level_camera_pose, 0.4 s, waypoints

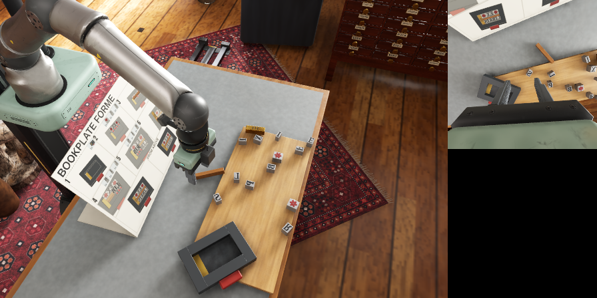R -85 742 480, -1 100 0, 50 0 86, 50. Base. Camera 927, -2 80 59, 100 3 0
R479685370499600500550500586050 B500500500

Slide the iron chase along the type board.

R486694369500600500553501585050
